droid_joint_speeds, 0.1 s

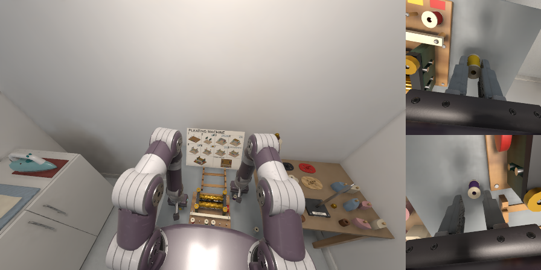R joints -4 56 17 106 -3 1 7, 396 -163 72, 0 0 -100, 0 100 0, 32. L joints -7 37 40 118 1 -15 6, 283 163 99, 0 1 -100, 0 100 1, 21. Torso joints 840. Base. Camera 25 9 920, 72 7 -69, 10 -100 0

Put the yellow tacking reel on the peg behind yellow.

[0.00, 0.00, 0.00, -0.01, 0.00, 0.01, 0.00, 0.66, -1.04, -0.15, 0.12, 0.23, -0.01, -0.20, 1.05, 0.89, -0.001, 0.000, 0.000, 0.00]
